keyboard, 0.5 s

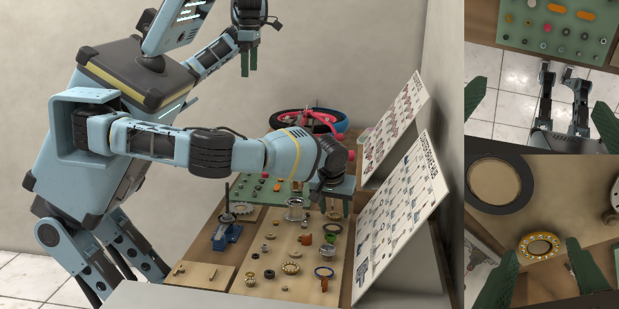R 269 594 1306, 18 91 38, -91 0 42, 50. L 51 273 1642, 0 100 0, -25 0 -97, 110. Base. Camera 627, 0 32 95, 100 1 0

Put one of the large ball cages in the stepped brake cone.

R> x47
